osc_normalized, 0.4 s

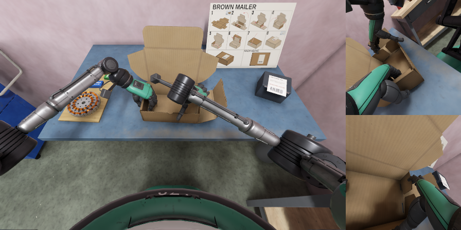R 455 -65 882, 0 0 -100, 84 -55 0, 96, tips 14 -36 106, 22 129 107, 4 131 108, -13 131 104, -31 125 84. L 475 119 847, -1 1 -100, 8 100 1, 15, tips 15 -31 125, 21 -62 125, 4 -62 125, -13 -62 121, -27 -64 109. Base. Head 0 52. Camera 107 0 1334, 55 0 -83, 0 -100 0

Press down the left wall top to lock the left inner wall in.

[-0.004, 0.009, -0.006, 0.006, 0.001, -0.044, -1.00, 0.000, 0.000, 0.000, 0.000, 0.000, 0.000, 0.000, 0.000, 0.000, 0.000, 0.000, 0.000, 0.000, 0.000, 0.000, 0.000, 0.000, 0.000, 0.000, 0.000, 0.000, 0.70, 0.000, -0.004, -0.006, 0.000, 0.000, 0.000, 0.000, 0.000, 0.000, 0.000, 0.000, 0.000, 0.000, 0.000, 0.000, 0.000, 0.000, 0.000, 0.000, 0.000]
